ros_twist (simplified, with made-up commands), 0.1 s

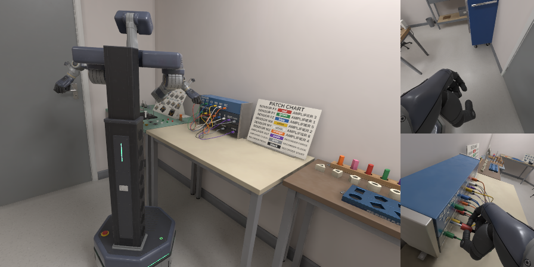R 574 -338 191, 26 -31 -92, -71 -70 4, 1, tips 18 36 105, 18 59 107, 6 45 62, -10 43 55, -22 42 50. L 352 635 248, 34 28 -90, 85 -49 17, 11, tips 17 -28 107, 17 -66 107, 6 -43 74, -10 -41 66, -22 -39 59. Base. Camera -1150 -421 496, 95 3 -30, 5 -100 6

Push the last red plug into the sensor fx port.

right_twist: {linear: {x: 0.014, y: -0.002, z: -0.005}, angular: {x: 0.00, y: 0.00, z: 0.00}}
right_gripper: {position: 0.000}
right_thumb: {thumb_x: 0.000, thumb_y: 0.000, thumb_z: 0.000}
right_index: {index_x: 0.000, index_y: 0.000, index_z: 0.000}
right_middle: {middle_x: 0.000, middle_y: 0.000, middle_z: 0.000}
right_ring: {ring_x: 0.000, ring_y: 0.000, ring_z: 0.000}
right_little: {little_x: 0.000, little_y: 0.000, little_z: 0.000}
left_twist: {linear: {x: 0.000, y: 0.000, z: 0.000}, angular: {x: 0.00, y: 0.00, z: 0.00}}
left_gripper: {position: 0.011}
left_thumb: {thumb_x: 0.000, thumb_y: 0.000, thumb_z: 0.000}
left_index: {index_x: 0.000, index_y: 0.000, index_z: 0.000}
left_middle: {middle_x: 0.000, middle_y: 0.000, middle_z: 0.000}
left_ring: {ring_x: 0.000, ring_y: 0.000, ring_z: 0.000}
left_little: {little_x: 0.000, little_y: 0.000, little_z: 0.000}
cmd_vel: {linear: {x: 0.000, y: 0.000}, angular: {z: 0.00}}
